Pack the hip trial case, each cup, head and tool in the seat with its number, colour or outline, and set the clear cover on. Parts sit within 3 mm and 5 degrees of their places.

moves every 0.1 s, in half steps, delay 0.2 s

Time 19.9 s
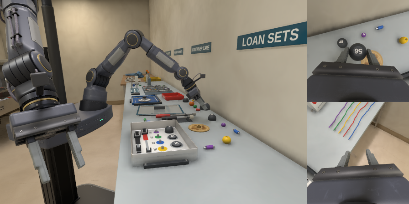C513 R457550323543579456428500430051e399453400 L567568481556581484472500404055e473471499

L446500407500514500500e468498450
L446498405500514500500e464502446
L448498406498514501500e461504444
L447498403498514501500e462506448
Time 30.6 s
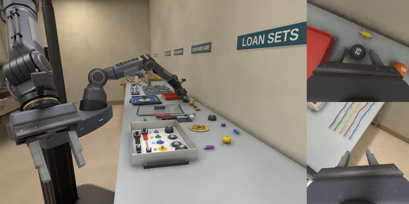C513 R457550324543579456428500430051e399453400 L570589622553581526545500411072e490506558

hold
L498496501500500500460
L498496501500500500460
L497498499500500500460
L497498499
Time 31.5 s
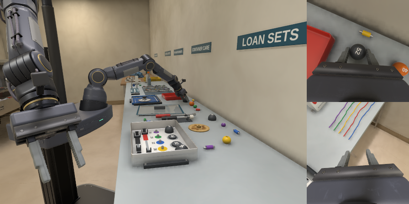C513 R457550324543579456428500430051e399453400 L570589622553581527545500411051e490505557

L498494501500500500490
L498472501
L499446496
L493422483
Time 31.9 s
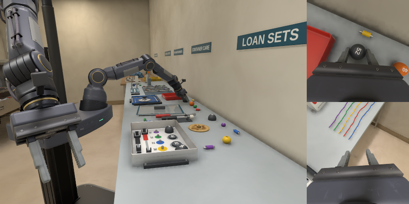C513 R457550324543579456428500430051e399453400 L570586622553580527545500411051e489504557

L488414464500502500500
L483426434500510500500
L478452412500516500500
L476474400498518501500
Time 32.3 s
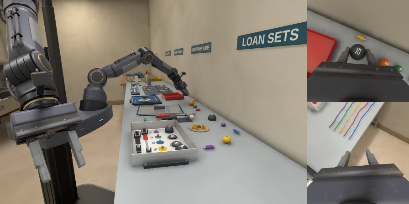C513 R457550324543579456428500430051e399453400 L568571614554580525542500409051e486489550

L475490392499518503500
L474498390501516502500
L474498390500516500500
L473498394500516500500
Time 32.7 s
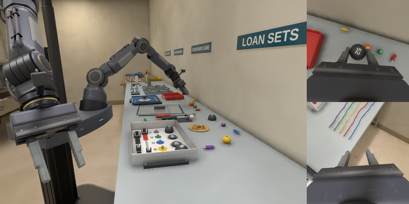C513 R457550324543579456428500430051e399453400 L563568591556581518530500405051e479474542

L473498393498518501500
L474498390498518501500
L473498394500516500500
L473500393500516500500
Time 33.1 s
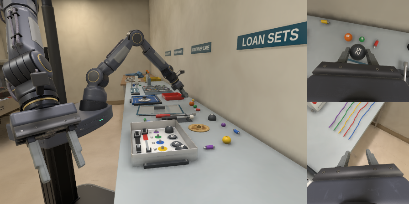C513 R457550324543579456428500430051e399453400 L557568567558581510518500402051e472466538

L474500390500516500500
L473498393500516500500
L473498394500516500500
L473498393500518500500
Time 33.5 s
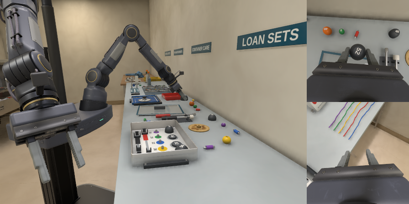C513 R457550323543579456428500430051e399453400 L552568543559581504506500400051e467461532

L473500393500518500500
L474500390498516501500
L475498392498516501500
L473498394500516500500
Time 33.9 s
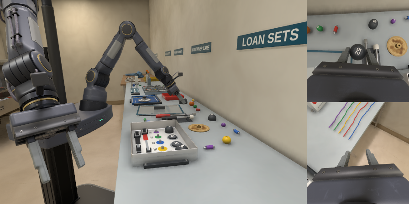C513 R457550323543579456428500430051e399453400 L546568519559581496493500400051e464458523

L472498395500516500500
L473500393500516500500
L473500394500516500500
L473498394498516501500
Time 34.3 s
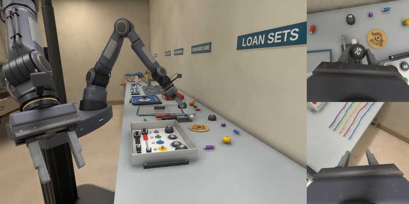C513 R457550323543579456428500430051e399453400 L541568495558581489480500402051e460458510

L473498393498518501500
L473498393499518498500
L472498391499518498500
L472498395500516500500e464518426
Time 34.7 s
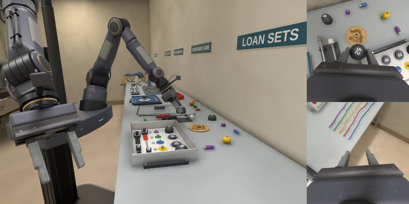C513 R457550323543579456428500430051e399453400 L535568471556581481468500405051e455459495

L471498393500516500500e462522425
L473500394500516500500e465526432
L473502394500518500500e467530438
L473514399500518500500
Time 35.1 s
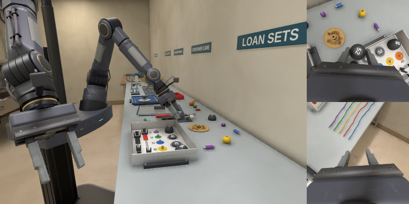C513 R457550323543579456428500430051e399453400 L529568447553581474456500410051e447464479

L473530403497518499500
L481550430
L491560465498504501500
L497552486
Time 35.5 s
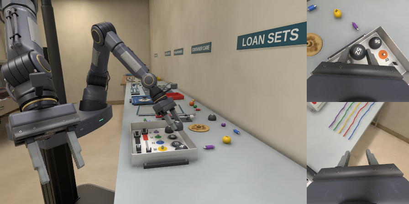C513 R457550323543579456428500430051e399453400 L524575427550581469446500416051e445472469

L500532500
L499516503
L497506503
hold
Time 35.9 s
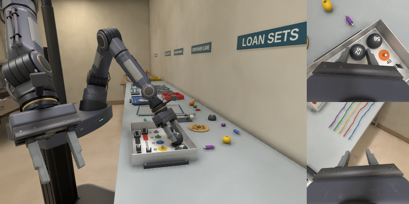C513 R457550323543579456428500430051e399453400 L524583424549581468445500416051e450476468

hold
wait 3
L500498504
hold
L500498504
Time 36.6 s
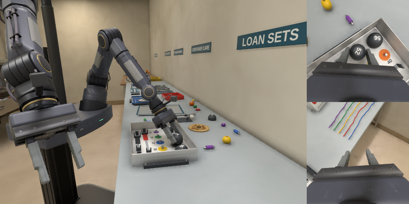C513 R457550323543579456428500430051e399453400 L524584425549581468446500416051e451476468

hold
hold
L499504503
L498510501
L498512501
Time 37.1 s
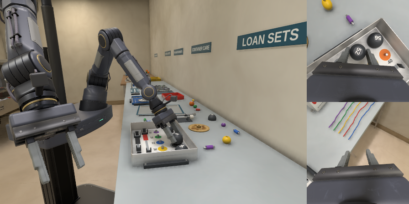C513 R457550323543579456428500430051e399453400 L524584425549581468446500416051e452476469

L499512503
L499512503
L499512503
hold
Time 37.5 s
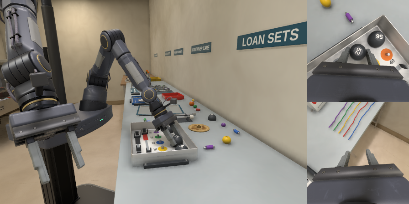C513 R457550323543579456428500430051e399453400 L524587425549581468446500416051e454478469

L499500503
hold
hold
L499500503500500500510
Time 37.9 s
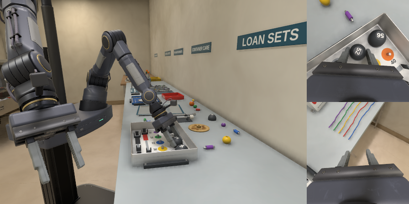C513 R457550323543579456428500430051e399453400 L524588425549581468446500416051e455478469

L499500503500500500508
hold
hold
L499484503
L499462503
